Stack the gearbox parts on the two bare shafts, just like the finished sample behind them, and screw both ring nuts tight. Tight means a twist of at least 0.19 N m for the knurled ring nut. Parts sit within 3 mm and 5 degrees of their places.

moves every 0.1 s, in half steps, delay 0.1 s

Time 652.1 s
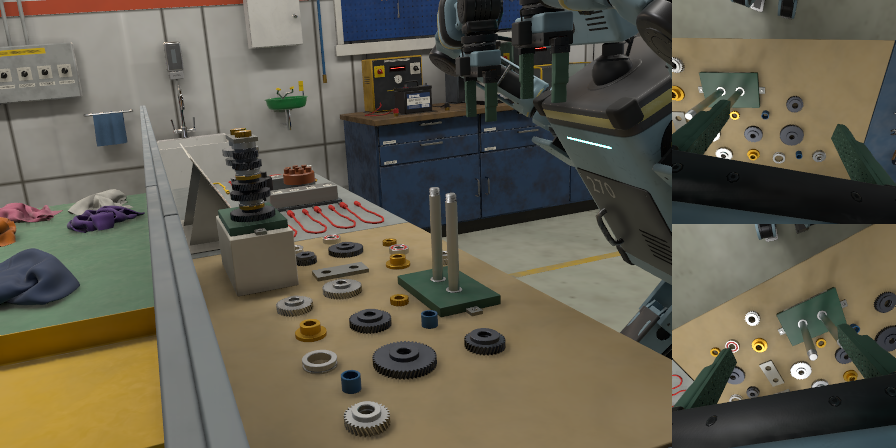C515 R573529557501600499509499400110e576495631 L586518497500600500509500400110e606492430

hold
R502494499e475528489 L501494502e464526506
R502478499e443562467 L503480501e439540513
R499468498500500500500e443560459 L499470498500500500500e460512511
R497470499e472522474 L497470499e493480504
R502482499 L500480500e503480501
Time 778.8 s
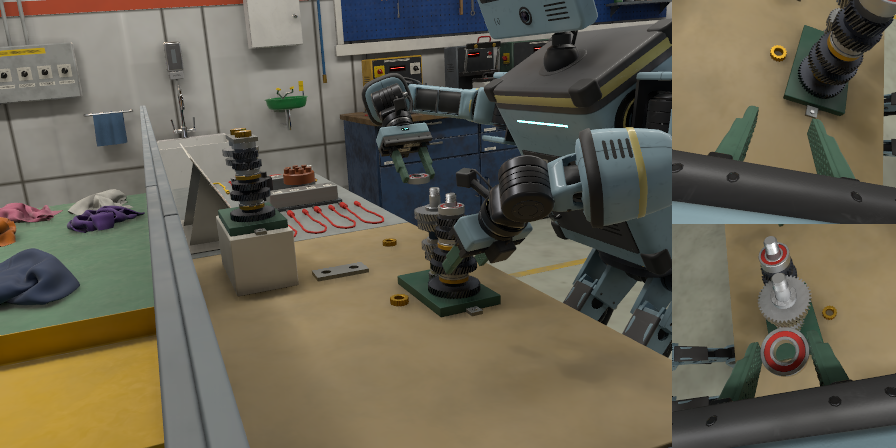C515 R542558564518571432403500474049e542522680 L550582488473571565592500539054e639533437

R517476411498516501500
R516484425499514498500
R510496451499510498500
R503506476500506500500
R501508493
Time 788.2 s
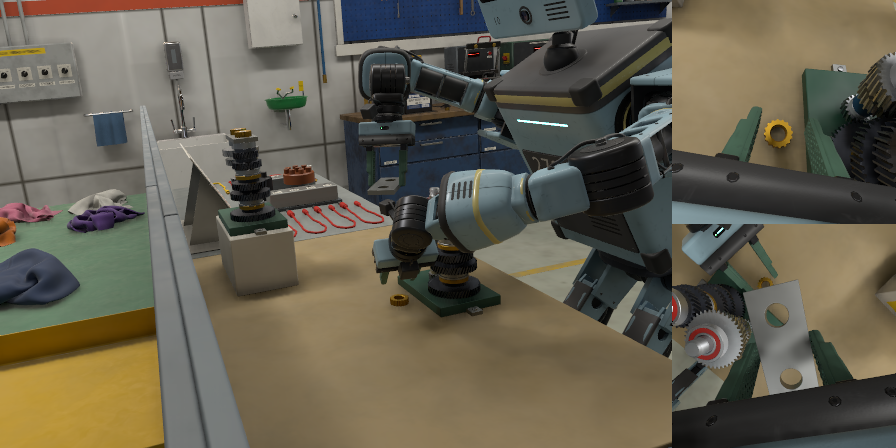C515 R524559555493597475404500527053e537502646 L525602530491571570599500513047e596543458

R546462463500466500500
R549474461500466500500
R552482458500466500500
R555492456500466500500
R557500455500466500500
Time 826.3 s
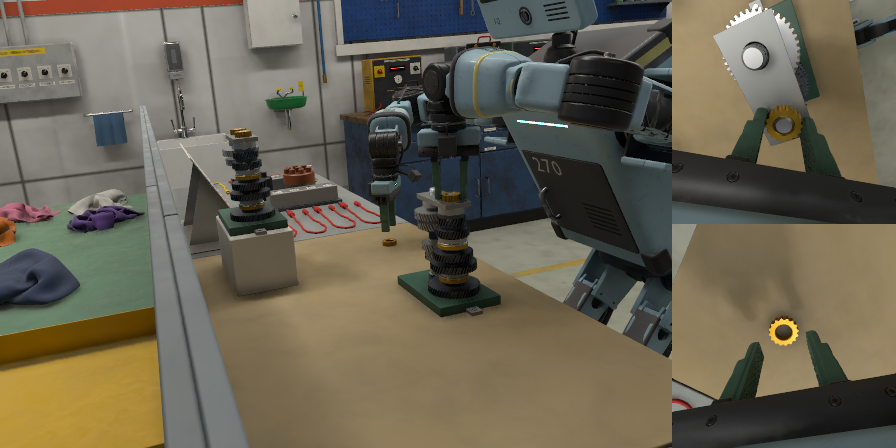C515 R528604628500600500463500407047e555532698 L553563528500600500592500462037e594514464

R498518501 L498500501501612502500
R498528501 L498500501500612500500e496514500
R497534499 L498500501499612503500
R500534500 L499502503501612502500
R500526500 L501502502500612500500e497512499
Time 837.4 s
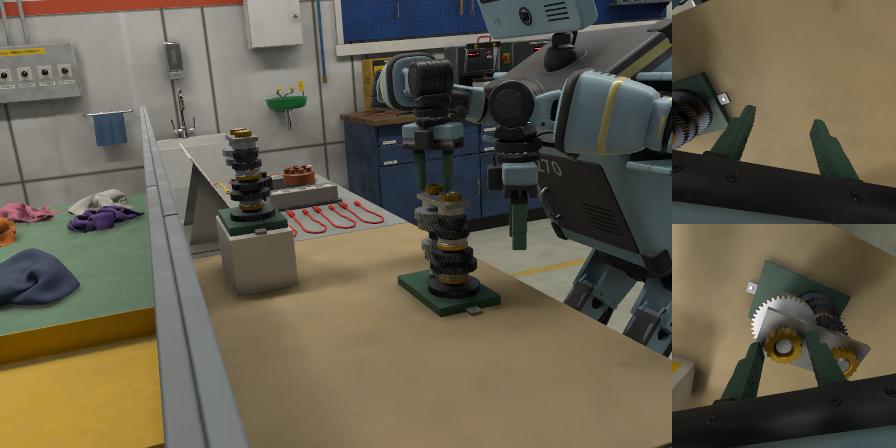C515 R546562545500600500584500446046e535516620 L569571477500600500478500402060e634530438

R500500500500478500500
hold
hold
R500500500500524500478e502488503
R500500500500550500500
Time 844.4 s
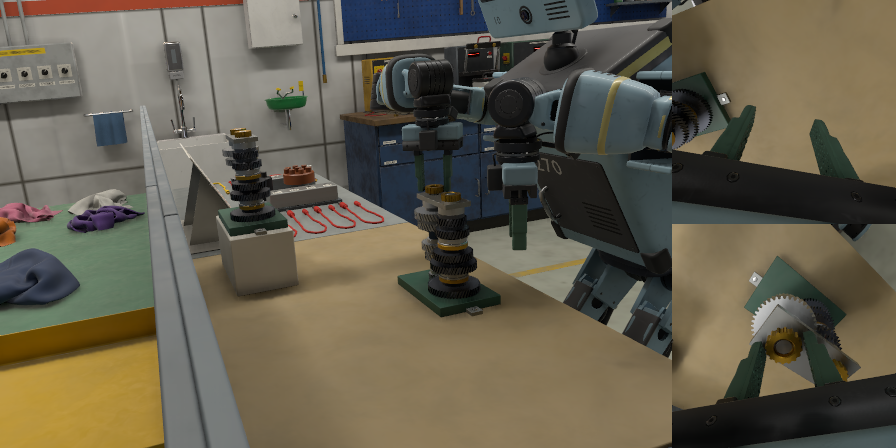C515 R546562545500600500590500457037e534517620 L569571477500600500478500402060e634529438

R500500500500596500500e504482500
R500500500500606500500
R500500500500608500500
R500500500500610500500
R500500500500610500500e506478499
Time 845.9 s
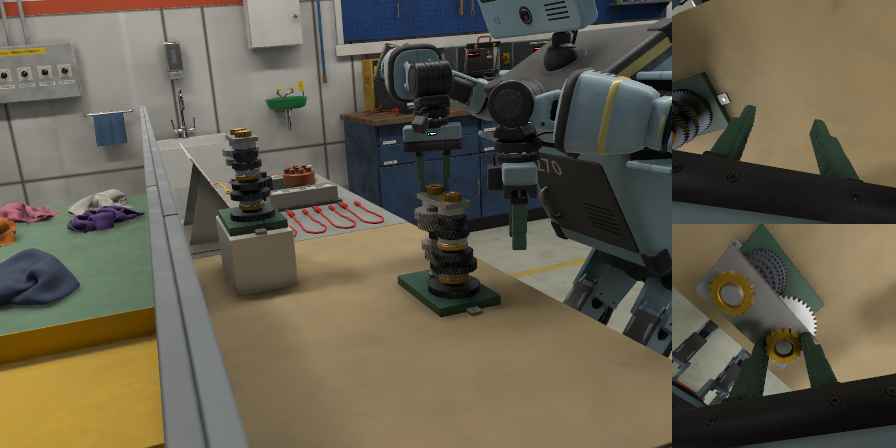C515 R547562545501600500404501528036e539501621 L570570477500600500478500402060e634530438

R497502499499608503500
R497502499501608502500e519466497
R497502499501608502500
R496502500501608502500
R496502500501608502500
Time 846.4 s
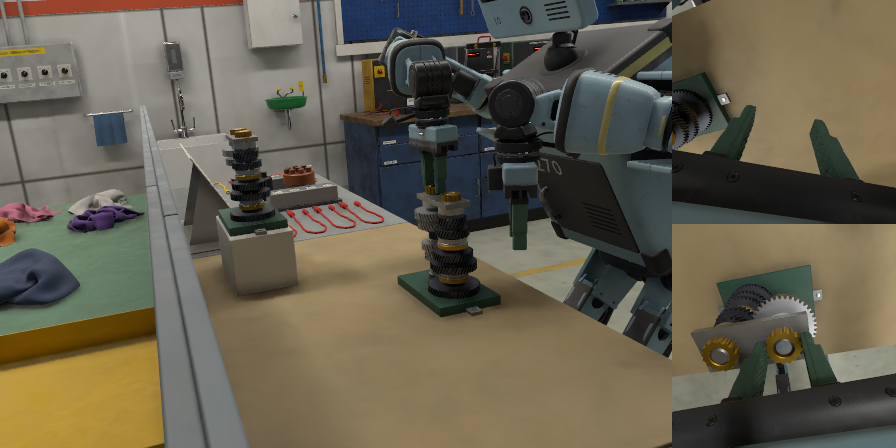C515 R547562545501600500475501597036e543494620 L570571477500600500478500402060e634530438

R496502500501608502500
R497502502501608502500
R495502503501608502500e530464488
R495502503501610502500
R495502503501602502500
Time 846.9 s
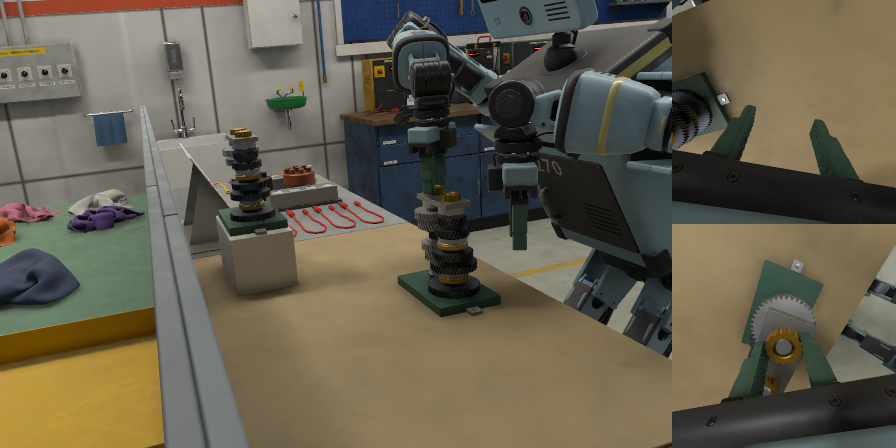C515 R547562544501600499569500572036e549486619 L570571477500600500478500402060e634530438

R495502503501564502500
hold
hold
R495502503503500501500
hold
hold
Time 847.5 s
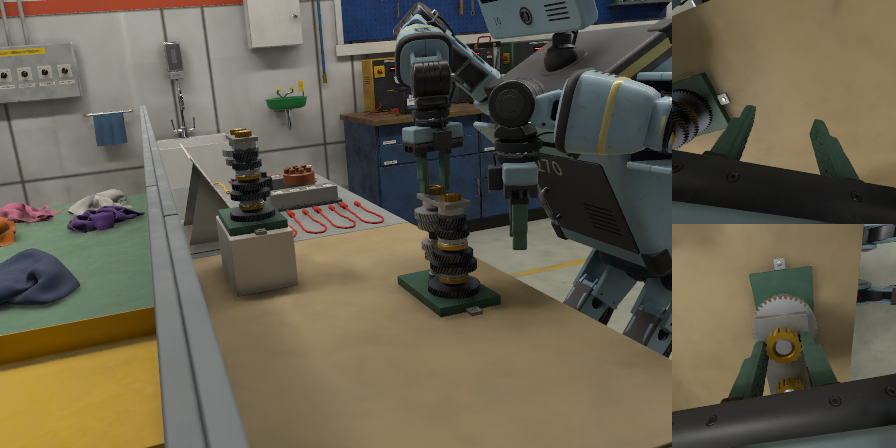C515 R547562544501600499592500540036e553482617 L570571477500600500478500402060e634530438

R495502503501476502510
R495502503501450502500
R497502502503422501500e466538512
R503500501502400499500
R500500500500394500500
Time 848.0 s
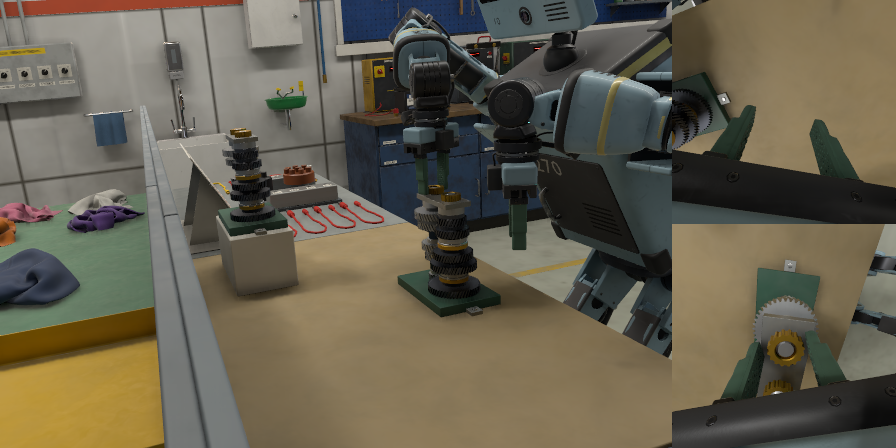C515 R546562545500600500572500569046e549486618 L569571477500600500478500402060e634530438

R502500499500392500500
R502500499500392500500
R500500500500392500500
R500500500501392502500
R500500500501392502500
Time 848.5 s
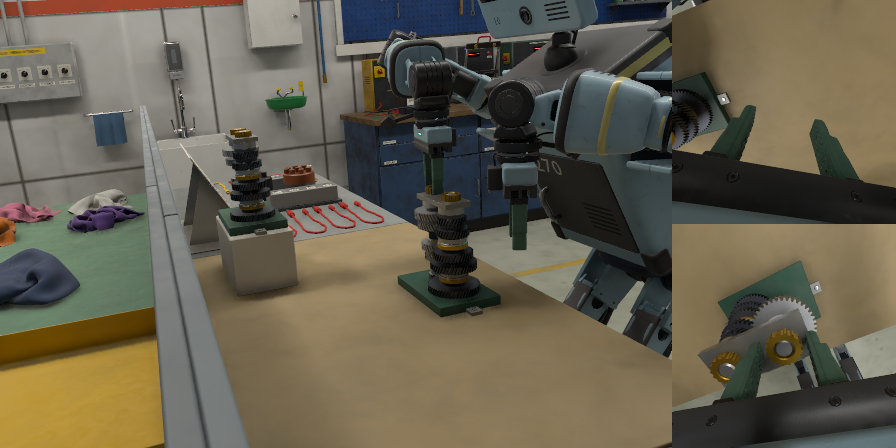C515 R546562545500600500479500598046e542496621 L569571477500600500478500402060e634530438

R500500500502392499500
R500500500502392499500e490520503
R500500500500390500500
R502500499500390500500
R502500499502392499500
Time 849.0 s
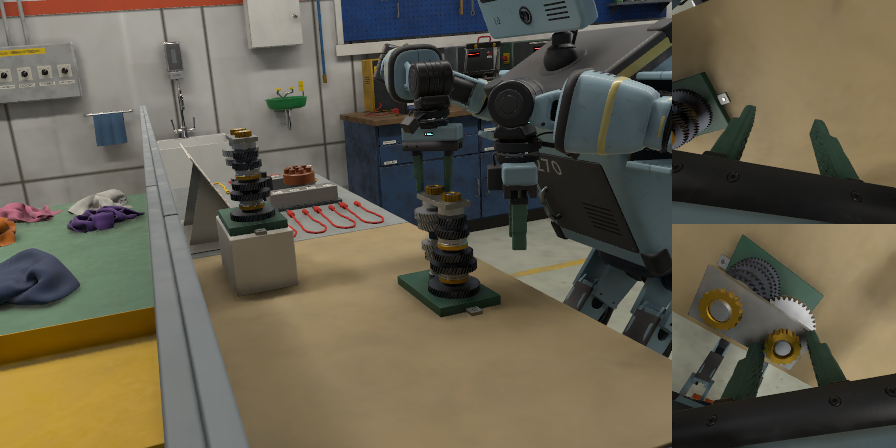C515 R546562545500600500405500532046e539503621 L569571477500600500478500402060e634530438

R499500498502392499500
R500502500500392500500e495516498
R500502500500392500500
R500500500500394500500e497508499
R500500500502396499500
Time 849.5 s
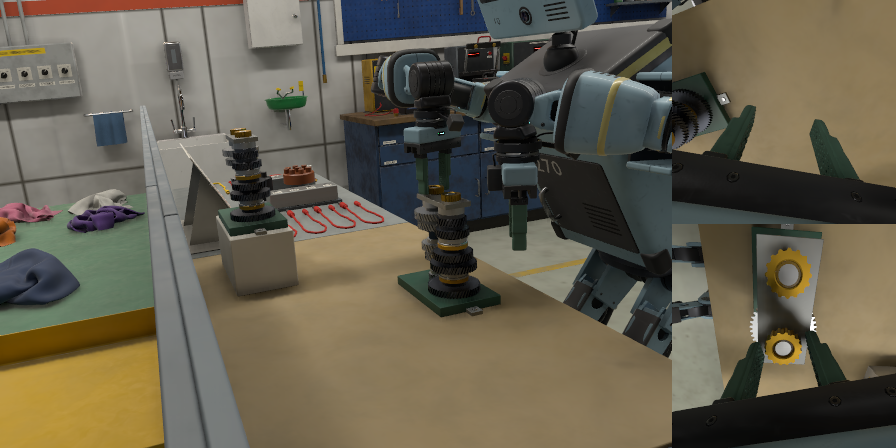C515 R546562545500600500423500436046e536509621 L569571477500600500478500402060e634530438

R500500500502396499500
R500500500500394500500e496514500
R500500500500392500500
R500500500500390500500
R500500500502392499500
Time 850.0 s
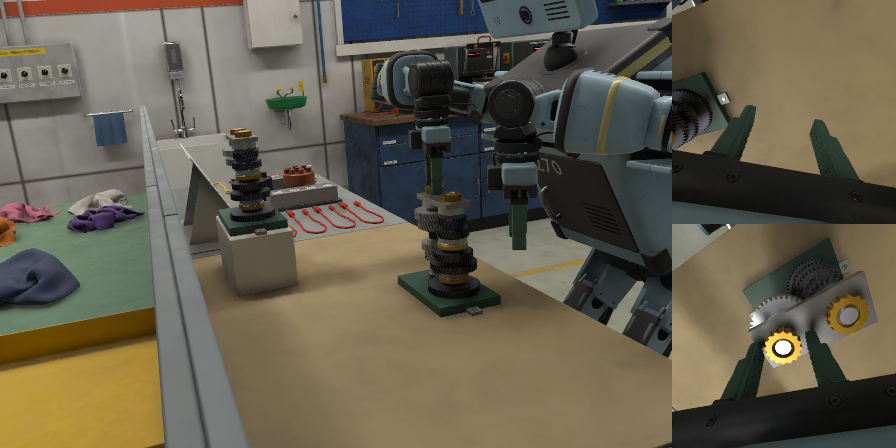C515 R546562545500600500513500401046e535512621 L569571477500600500478500402060e634529438

R500500500503392501500
R500500500500392500500
R502500499500398500500e498508501
R500500500500432500500
hold
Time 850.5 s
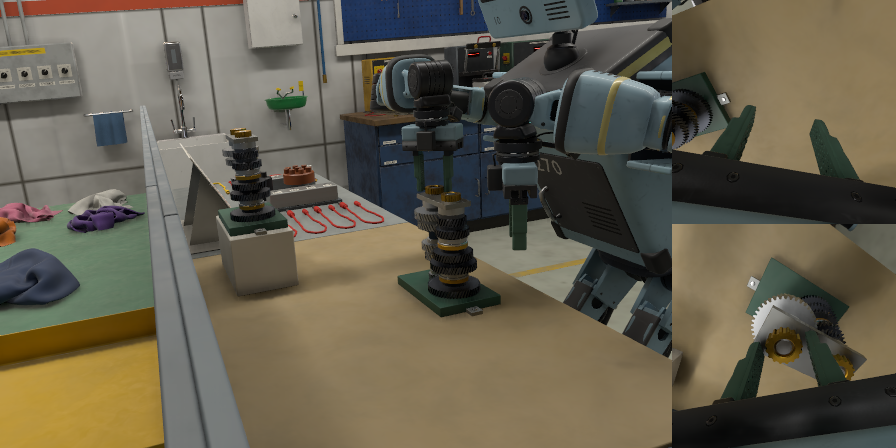C515 R546562545500600500591500459046e534517620 L569571477500600500478500402060e634529438

R500500500500496500500
hold
R500500500500504500478
R500500500500522500500
R500500500500544500500
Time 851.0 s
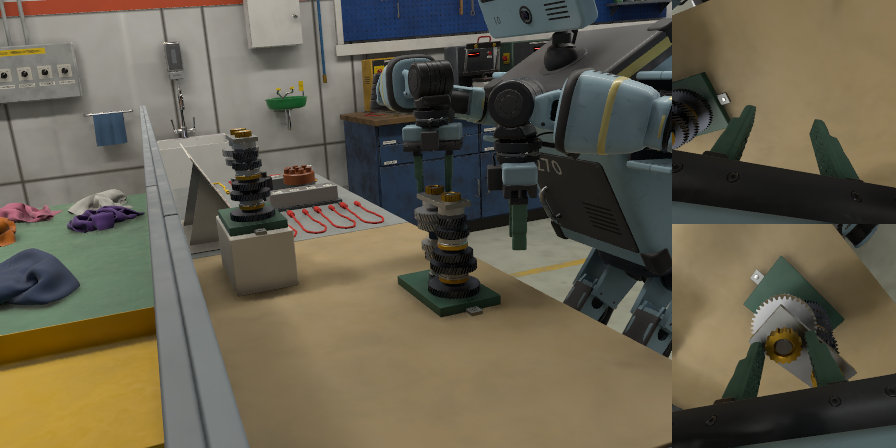C515 R546562545500600500595500469038e534517620 L569571477500600500478500402060e634529438

R500500500500572500500
R500500500500596500500
R500500500500606500500e504482500
R500500500500608500500
R500502500500608500500
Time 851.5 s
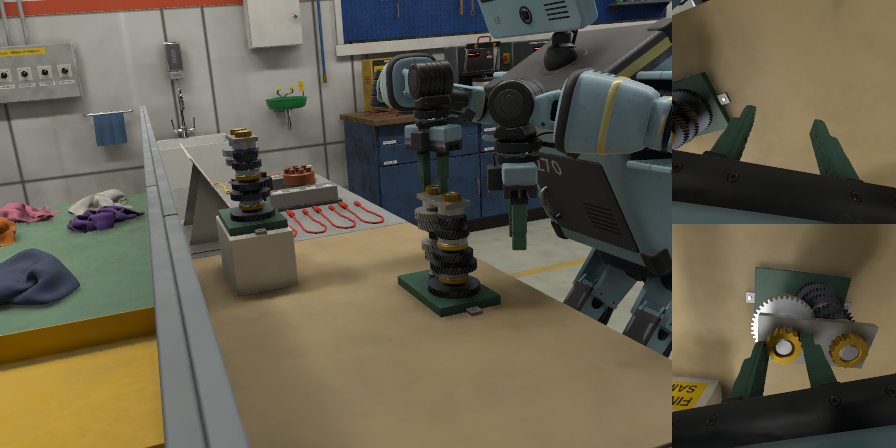C515 R546562545500600500551500414036e535514620 L569571477500600500478500402060e634530438

R500502500498610501500
R500502500498610501500e506478499
R500502500500608500500
R499502498498606501500
R499502498498608501500
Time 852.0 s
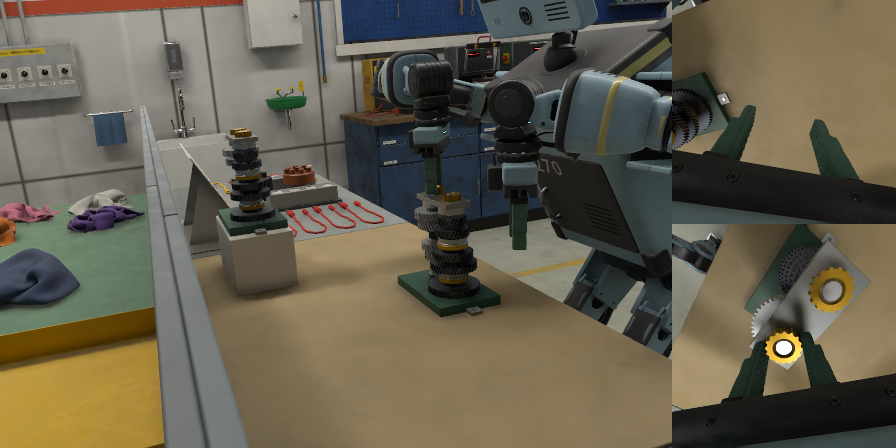C515 R546562545500600500452501412036e536509621 L570570477500600500478500402060e634530438

R499502498498610501500e509474500
R499502498498608501500
R499502498499608503500
R499502498499610503500
R497502499499610503500e513470499
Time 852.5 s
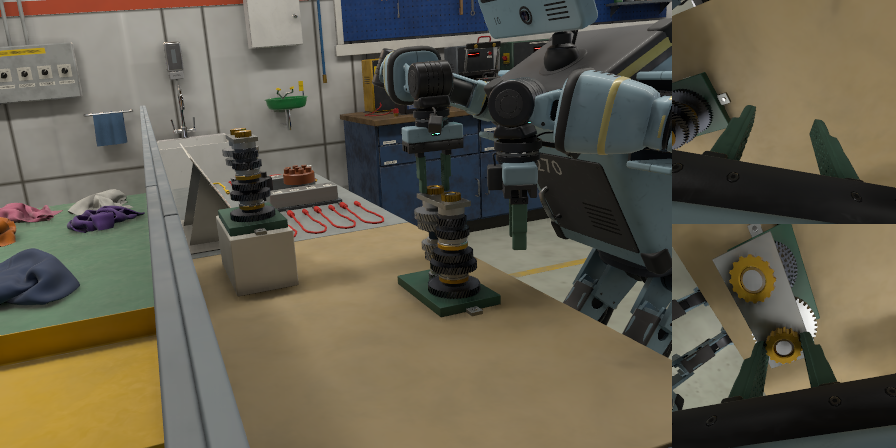C515 R547562545501600500400501495036e538504621 L570571477500600500478500402060e634530438

R497502499499608503500
R497502499499608503500
R497502499499608503500
R497502499501610502500
R496502500501608502500e519468494
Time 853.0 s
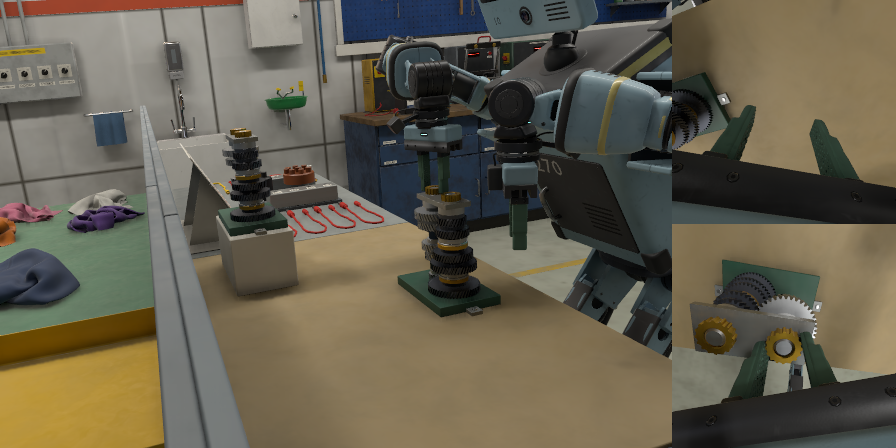C515 R547562545501600500445501583036e541497621 L570571477500600500478500402060e634530438

R496502500501608502500
R497502502501610502500
R497502502501610502500
R497502502501608502500
R497502502501608502500e530464488
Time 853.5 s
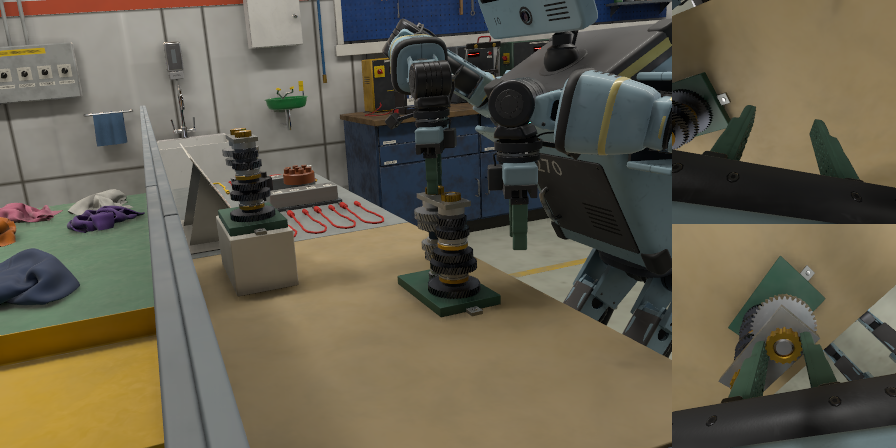C515 R547562544501600499542500591036e546489619 L570571477500600500478500402060e634530438

R495502503501604502500
R495502503501568502500
hold
hold
R495502503503500501500
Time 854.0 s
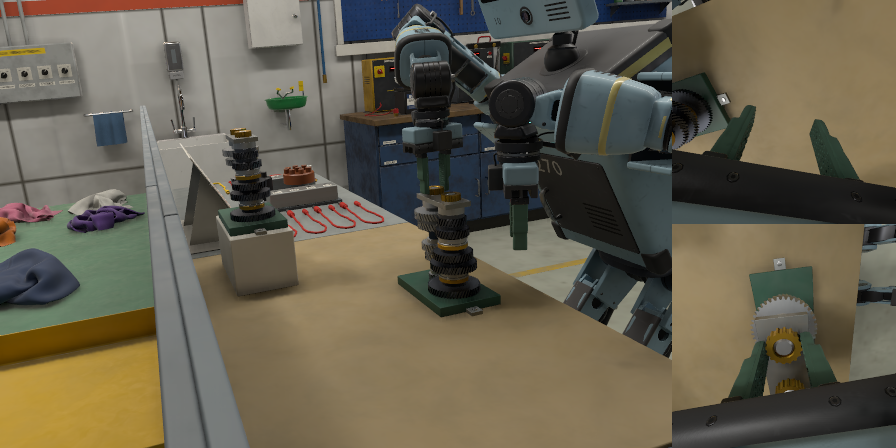C515 R547562544501600499591500541036e552483617 L570571477500600500478500402060e634530438

hold
hold
R495502503501476502510
R497502502501450502500
R499502503502422499500
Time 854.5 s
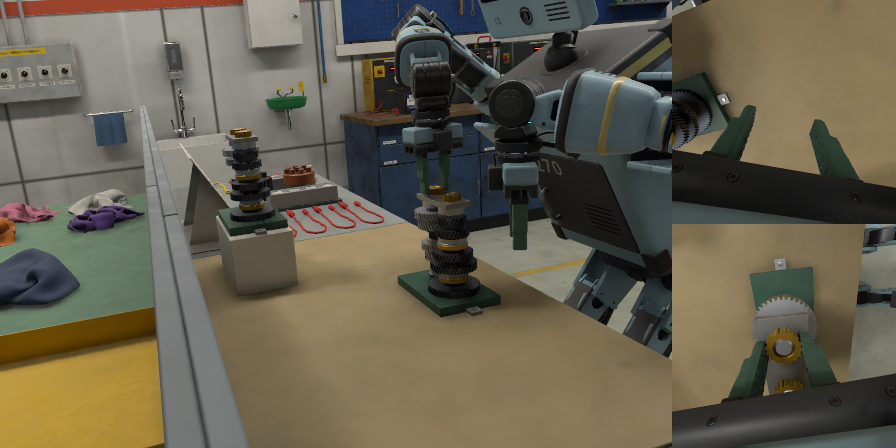C515 R546562544500600499589500546041e551483618 L570571477500600500478500402060e634530438

R501500502502402499500
R502500499500392500500
R501500497500390500500
R500500500500392500500e481526503
R500500500500392500500
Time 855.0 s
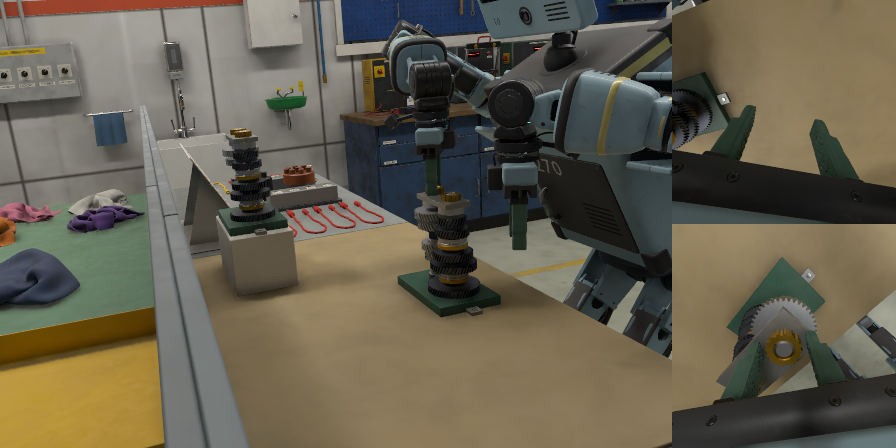C515 R546562545500600500520500598046e545491620 L569571477500600500478500402060e634530438

R500500500501392502500
R500502500501392502500
R500500500502392499500
R500500500502392499500e488526502
R502500499500392500500
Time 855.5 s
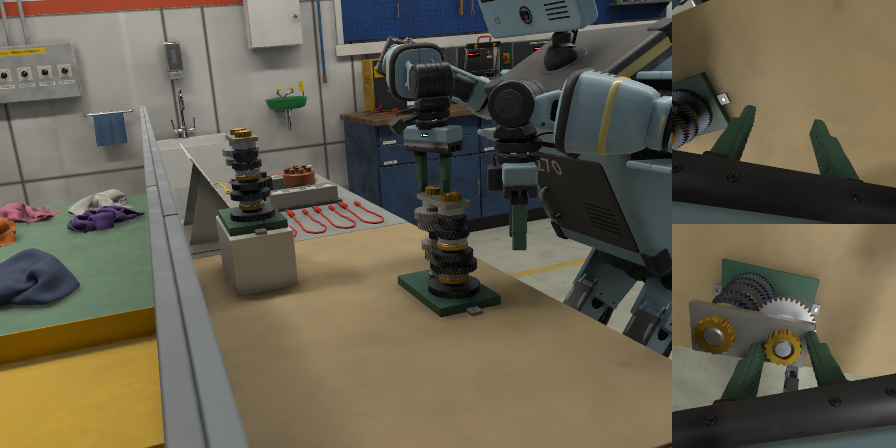C515 R546562545500600500426500567046e540499621 L569571477500600500478500402060e634529438

R502500499500390500500
R500500500502392499500e491522500
R500500500502392499500
R499500498500392500500
R500500500500392500500e493520499
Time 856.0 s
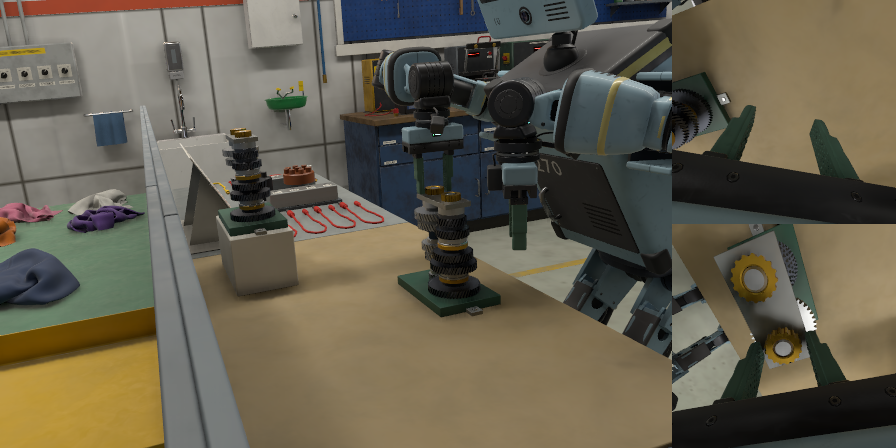C515 R546562545500600500404500471046e538505621 L569571477500600500478500402060e634530438

R500500500500390500500
R502500499502392499500
R500502500502392499500e496514497
R500500500500390500500
R500500500500392500500
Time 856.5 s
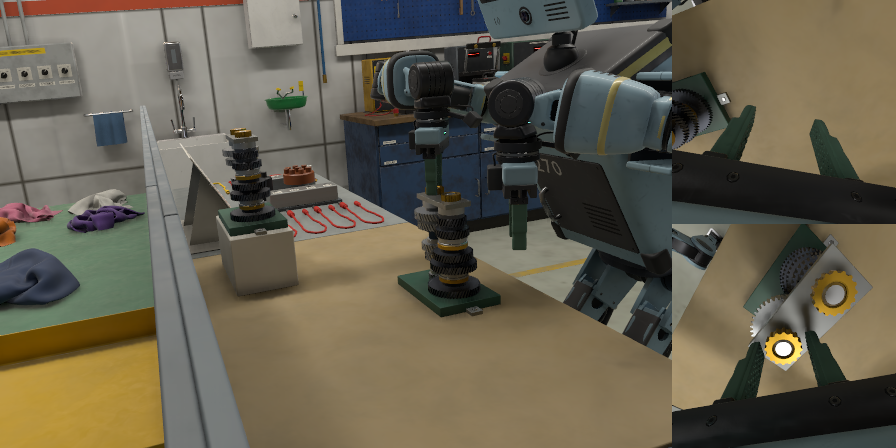C515 R546563545500600500475500403046e536511621 L569571477500600500478500402060e634530438

R500500500502392499500
R500500500502390499500
R500500500500392500500
R500500500500392500500e498512497
R500500500501398502500
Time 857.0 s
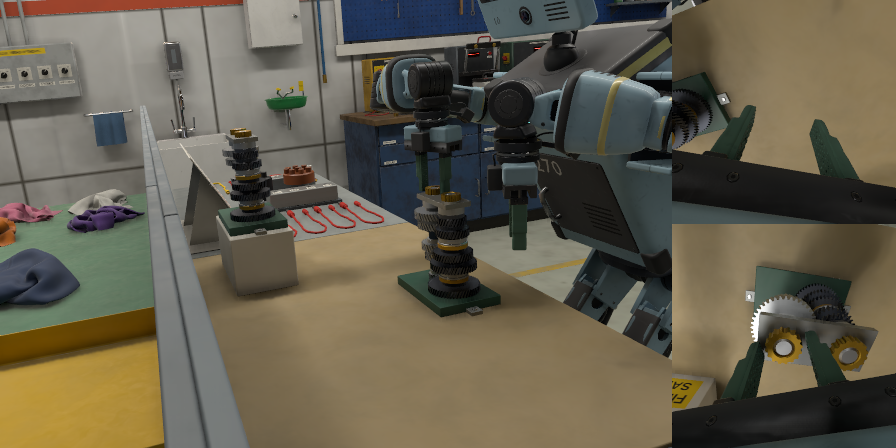C515 R546562545500600500571500429046e534516620 L569571477500600500478500402060e634530438

R502500499501438502500
R502500499500478500500
R500500500
hold
hold
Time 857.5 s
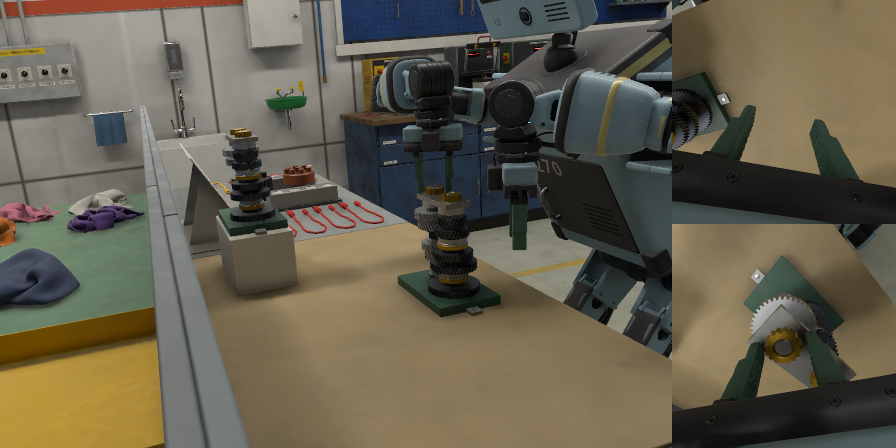C515 R546562545500600500596500471046e534518620 L569571477500600500478500402060e634530438

hold
R500500500500524500478
R500500500500550500500
R500500500500576500500e503486501
R500500500500598500500
R500500500500608500500
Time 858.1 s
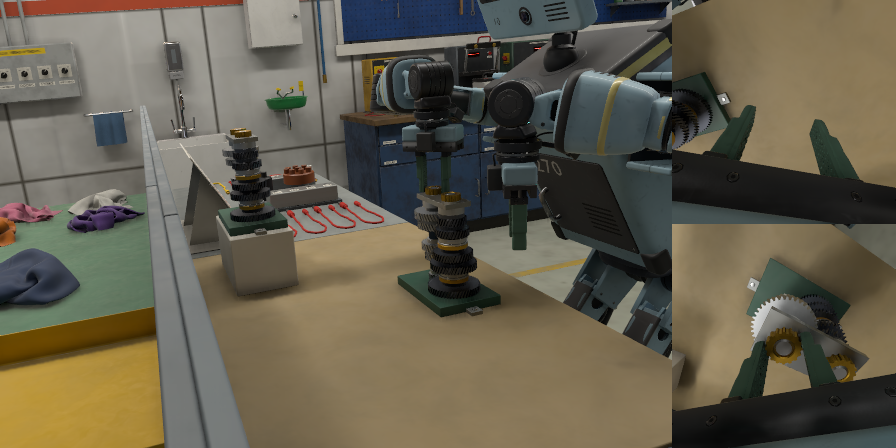C515 R546563545500600500580500440036e534517620 L569571477500600500478500402060e634530438

R500500500498608501500e504482500
R500500500498608501500
R500500500498608501500
R500500500498610501500e505480504
R500500500498610501500
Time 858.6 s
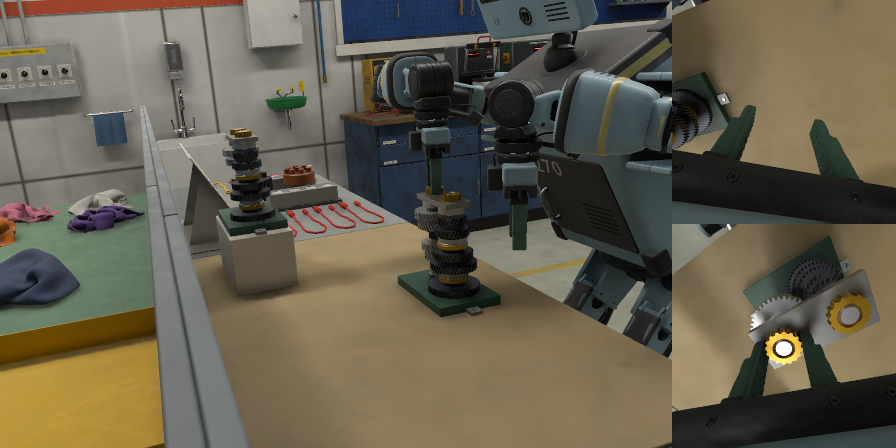C515 R546563545500600500491500400036e535512620 L569571477500600500478500402060e634530438

R499500498498610501500
R499500498498608501500e506478503
R499500498498608501500
R499500498498610501500
R499500498499608503500
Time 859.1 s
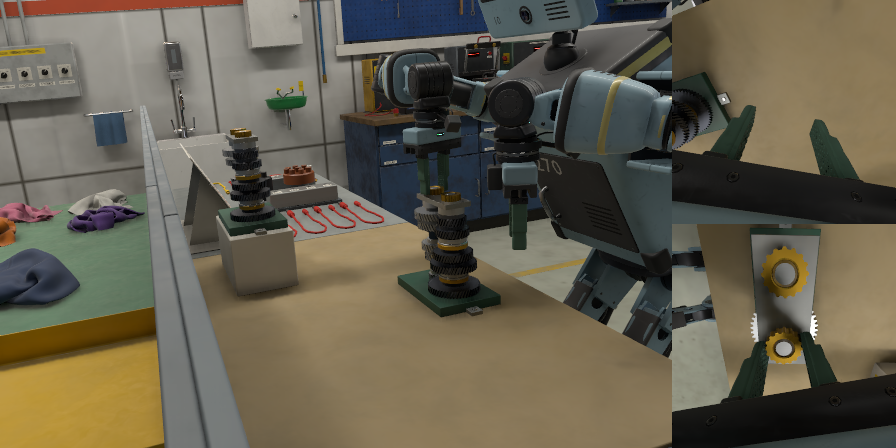C515 R546563545501600501410501457036e537507621 L569570477500600500478500402060e634529438

R499500498499608503500e513468499
R499500498499610503500
R497500499499608503500
R497500499499608503500
R497500499500608504500
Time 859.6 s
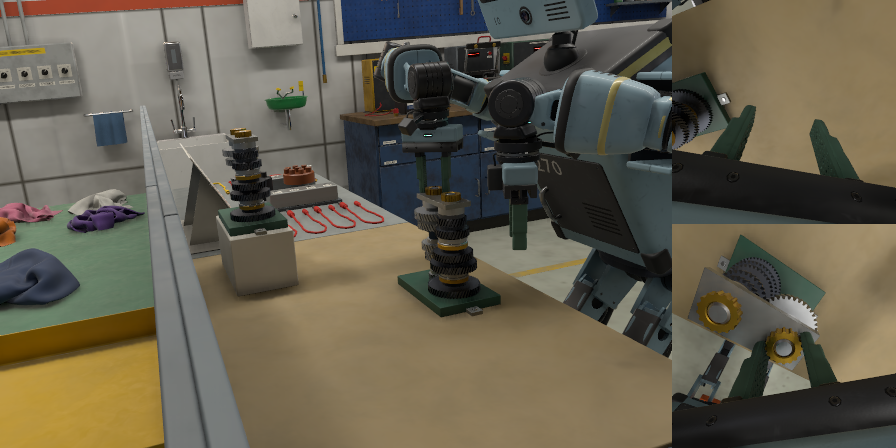C515 R547563545501600500417501555036e540500621 L570571477500600500478500402060e634530438

R497500499502608503500
R497500499501610502500e519466494
R497500502501612502500
R499500503501614502500
R501500502500612500500
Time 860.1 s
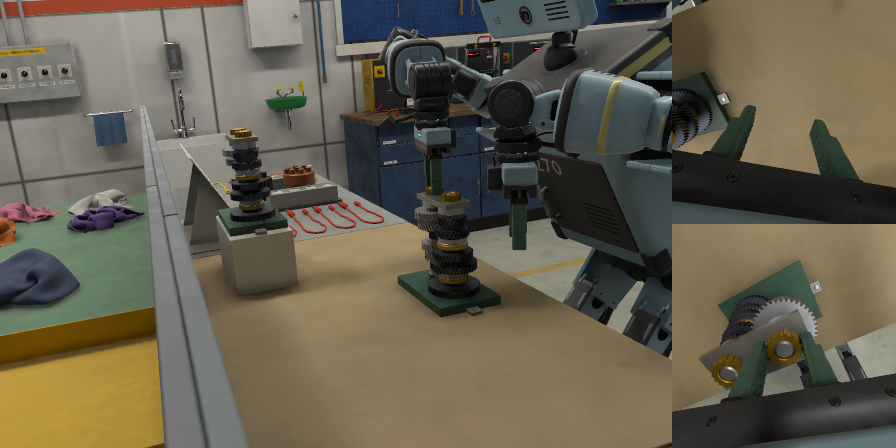C515 R546563545500600500503500600037e544492620 L569571477500600500478500402060e634529438

R500500500500612500500
R498500501500614500500e530464488
R498500501500606500500
R499500498500568500500
R499500498500526500500
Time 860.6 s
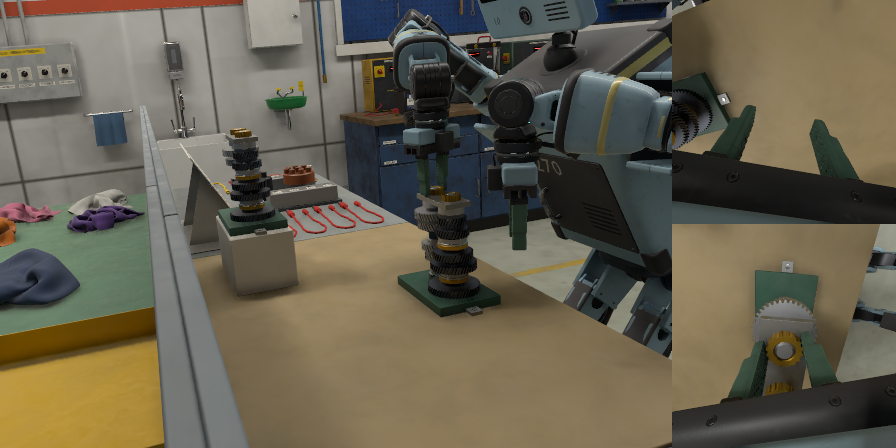C515 R546563545500600500586500551037e550484618 L570571477500600500478500402060e634530438

hold
hold
R497500499498502501524
hold
hold
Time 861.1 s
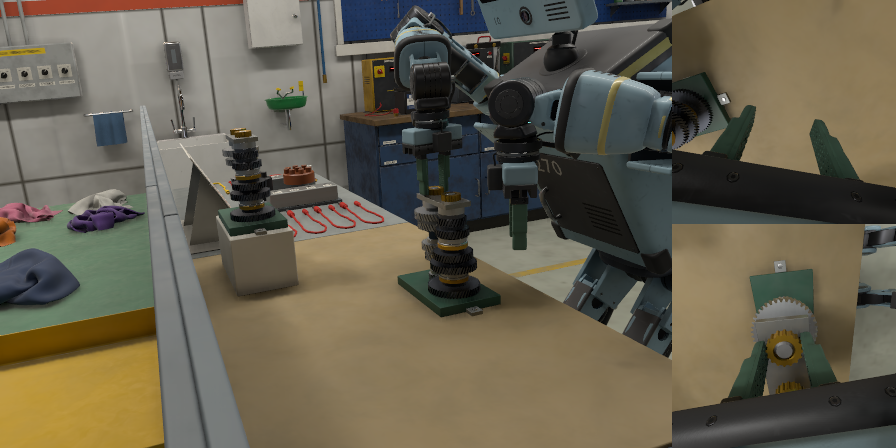C515 R546563545500600500591500541040e551483618 L570571477500600500478500402060e634530438

hold
hold
hold
R500492500
R501478502500498500500
R494468522500494500500
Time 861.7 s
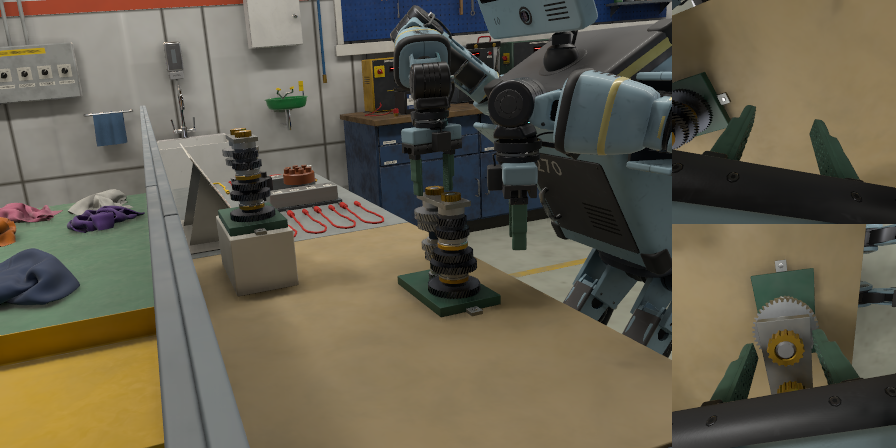C515 R546562545500600500591500541060e551483618 L569571477500600500478500402060e634530438

R483466555502486499500
R474470581502480499500e475508587
R472478593500478500500e464528604
R469488597500478500500e471534608
R469492597500478500500e478540604
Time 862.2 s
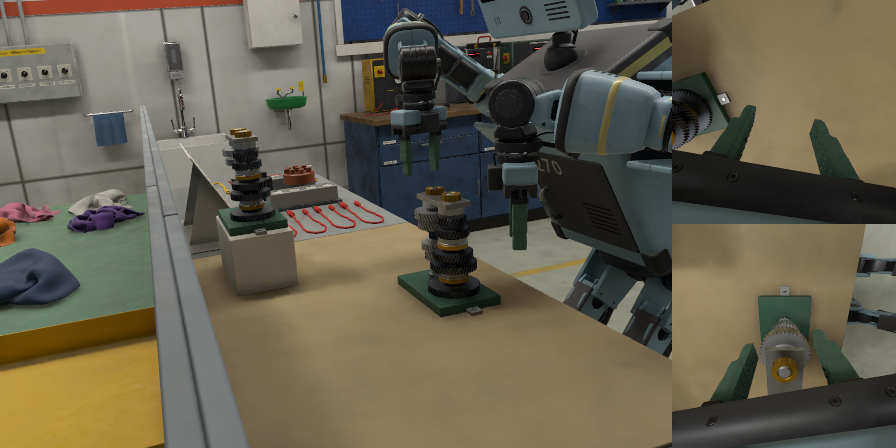C515 R541554561500600500585500553060e547484636 L569571477500600500478500402060e634530438

R470492599502476499500e483548601
R468492600502476499500e488556598
R470496594502478499500e498548588
R473500583500482500500
R482506558500486500500
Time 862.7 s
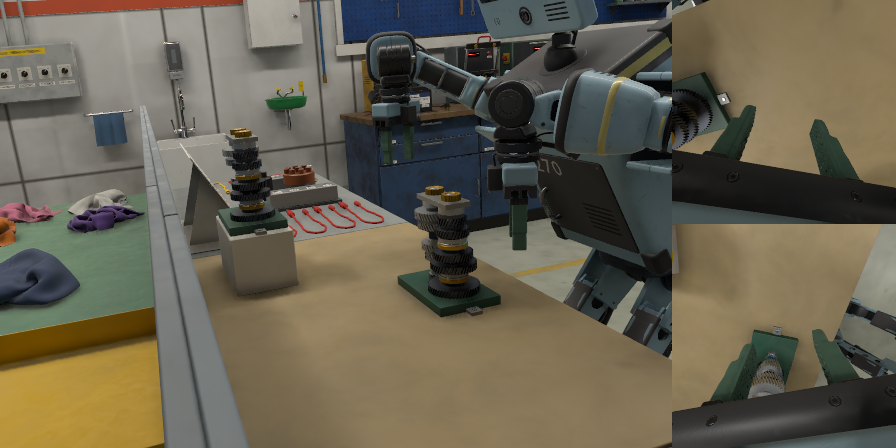C515 R533552588500600500571500570060e543497664 L569571477500600500478500402060e634530438

R491514533503490501500
R495514512
hold
R500502500500500500500
hold
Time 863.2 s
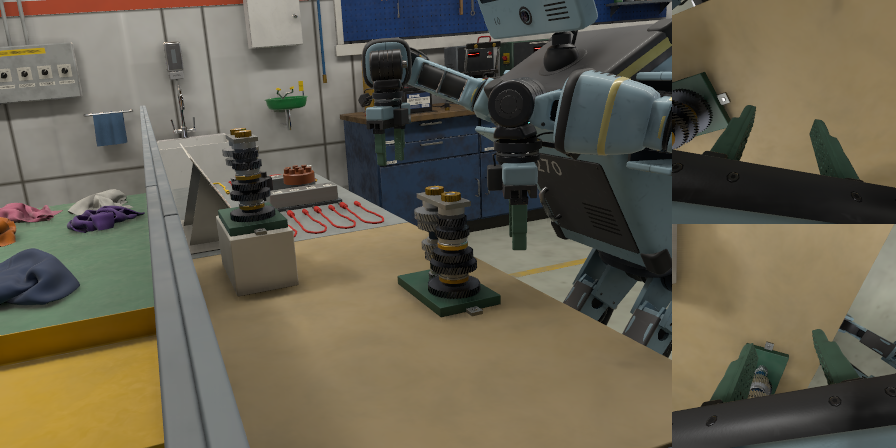C515 R530555596500600500566500575060e545500672 L569571477500600500478500402060e634530438

hold
hold
hold
hold
hold
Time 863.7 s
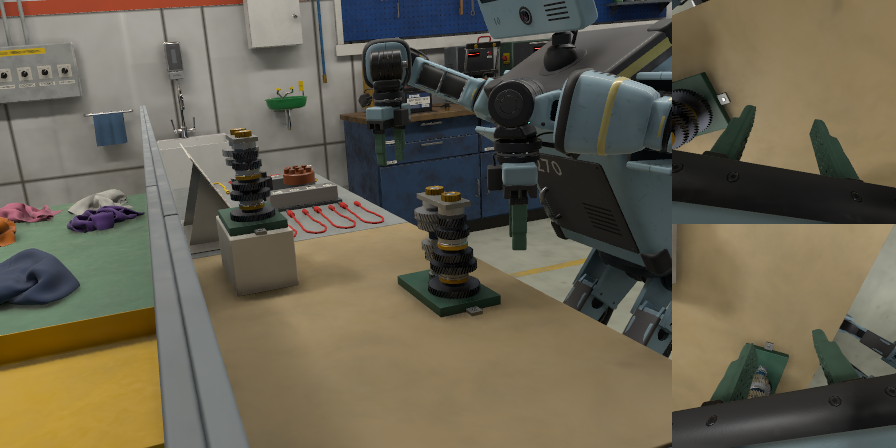C515 R530555596500600500566500575060e545501672 L569571477500600500478500402060e634530438

hold
hold
